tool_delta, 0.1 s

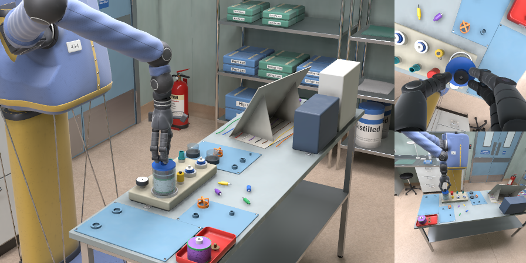R -119 906 1989, 0 100 0, -22 0 -98, 36, tips 0 -30 176, 15 28 178, -15 28 178. Base. Camera 1052, 0 38 92, 100 0 0

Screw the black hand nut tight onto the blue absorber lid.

R499500499500501449501t500499500i500500500m500500500 B500500500
